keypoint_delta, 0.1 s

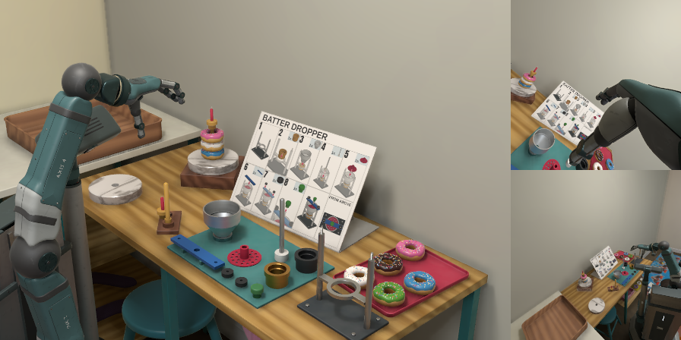R -217 563 1517, 31 88 37, 64 -48 60, 96, tips 15 -12 123, 21 106 124, 4 106 125. Base. Camera 971, 0 42 91, 100 1 0

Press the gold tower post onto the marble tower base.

R500500501500500499501500499t500500500 B500500567
